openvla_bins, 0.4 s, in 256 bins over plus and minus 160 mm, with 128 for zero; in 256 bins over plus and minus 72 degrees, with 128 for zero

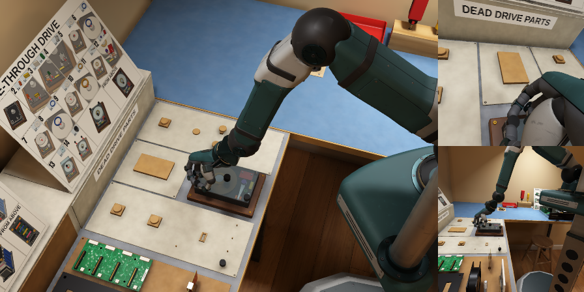R -58 107 1319, -19 84 50, -58 -51 64, 2, tips 14 35 106, 20 58 107, 6 45 63. Base. Camera 1145, 0 -62 -79

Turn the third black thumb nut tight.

128 128 128 127 128 132 0 128 128 128 128 128 128 128 128 128 128 128 128
